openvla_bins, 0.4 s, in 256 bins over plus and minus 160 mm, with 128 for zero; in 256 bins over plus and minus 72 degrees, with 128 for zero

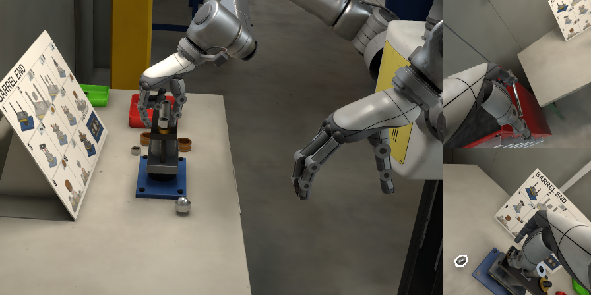R -130 -56 1388, -7 89 45, -97 4 -23, 20, tips 14 24 135, 16 74 135, 7 47 80, -11 44 71. L 168 48 910, -8 89 45, 99 1 15, 104, tips 9 10 133, 25 -112 135, 7 -113 135, -11 -113 131. Base. Camera 750, 8 -89 -44

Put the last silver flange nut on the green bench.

148 126 135 128 128 128 40 128 128 128 128 128 128 128 128 128 128 128 128 128 127 129 128 128 128 255 128 128 128 128 128 128 128 128 128 128 128 128 128 128 128
